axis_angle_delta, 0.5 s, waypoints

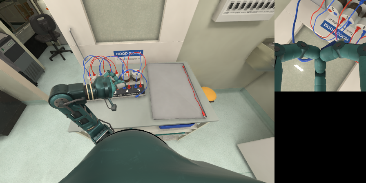R 451 33 1187, 72 -48 -50, 44 87 -20, 3, tips 0 -9 137, 8 5 131, -10 6 137. Base. Head -8 54. Camera 102 -11 1570, 58 -8 -81, -14 -99 0

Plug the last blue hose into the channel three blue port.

position: 12.3 5.1 -14.3; rotation: -0.91 0.30 0.28 12.1; gripper: 0.0; thumb: 0.0 0.8 -0.6; index: -0.1 0.0 -0.1; middle: 1.2 -0.7 -1.0
base: 0.0 0.0 0.0
